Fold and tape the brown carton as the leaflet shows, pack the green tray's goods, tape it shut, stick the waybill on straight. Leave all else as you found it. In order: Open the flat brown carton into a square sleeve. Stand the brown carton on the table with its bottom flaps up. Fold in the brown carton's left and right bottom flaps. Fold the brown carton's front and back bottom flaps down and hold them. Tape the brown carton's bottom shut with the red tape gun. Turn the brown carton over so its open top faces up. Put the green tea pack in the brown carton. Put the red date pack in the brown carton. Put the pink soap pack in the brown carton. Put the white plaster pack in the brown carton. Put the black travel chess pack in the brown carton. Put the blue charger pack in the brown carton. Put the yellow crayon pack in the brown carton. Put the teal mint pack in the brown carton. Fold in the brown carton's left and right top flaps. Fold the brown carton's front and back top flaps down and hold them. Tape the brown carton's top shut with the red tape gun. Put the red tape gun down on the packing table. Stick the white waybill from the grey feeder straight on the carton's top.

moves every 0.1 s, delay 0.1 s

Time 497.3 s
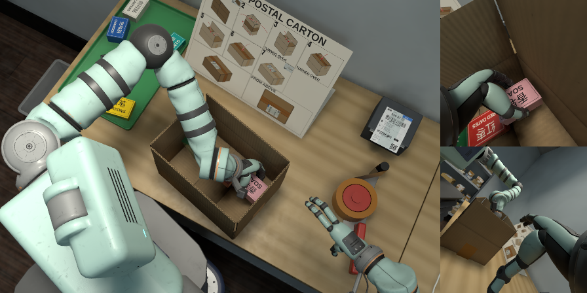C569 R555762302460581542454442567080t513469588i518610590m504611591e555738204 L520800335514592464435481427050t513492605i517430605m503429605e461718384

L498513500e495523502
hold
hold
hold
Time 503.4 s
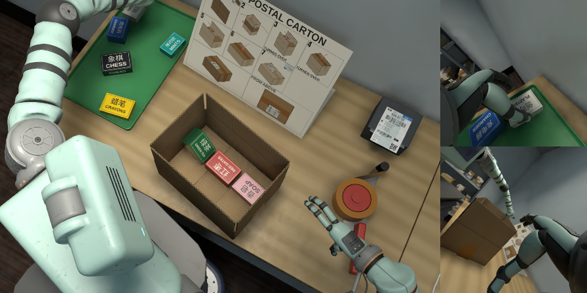C569 R555761302460581542454443567080t513469588i518610590m504611591e555738204 L433799481518594529589497454065t513500605i518421605m503421605e412722403

L500520499500501500500
L499510499
Lm500499501
hold
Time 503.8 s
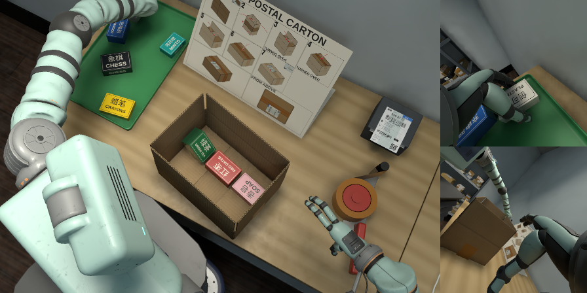C569 R555761302460581542454442567080t513469588i518610590m504611591e555738204 L434806482518594529589497454064t513500605i518421605m504424605e414727402

Lm500497501
Lt500499500i500503500m500502500
Lt500497500i500505500m500505500
L499501499
L499500499t500497500i500505500m499505500
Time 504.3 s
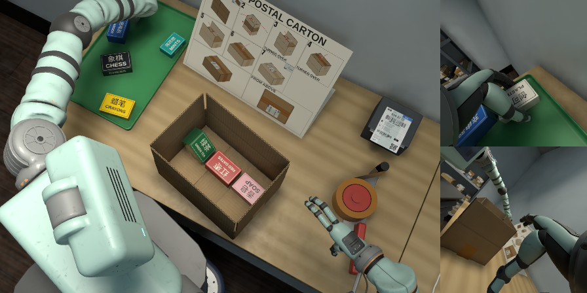C569 R555761302460581542454443567080t513469588i518610590m504611591e555738204 L433807482518594529589497454060t513498605i518425605m504427605e415727402

Lt500497500i500505500m499505500
Lt500497500i500505500m500505500
Lt500497500i500505500m500505500
Lt500497500i500505500m500505500
